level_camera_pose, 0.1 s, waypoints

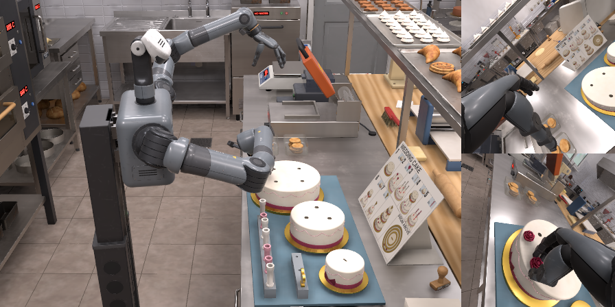R 106 1008 1821, 0 100 0, 66 0 75, 23, tips 17 26 123, 25 65 125, 6 65 125, -14 42 56. L 148 658 2156, 0 100 0, -99 0 15, 96, tips 17 13 122, 29 -106 123, 6 -107 125, -18 -107 121. Base. Camera 1138, -1 45 89, 100 2 0
R527752705500600500566500575023t500500500i500500500m500500500r500500500 L537664789500600500401500515096t500500500i500500500m500500500r500500500 B500500500

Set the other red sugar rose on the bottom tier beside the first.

R527751705500600500566500575021t500499500i500501500m500501500r500499501 L537665789
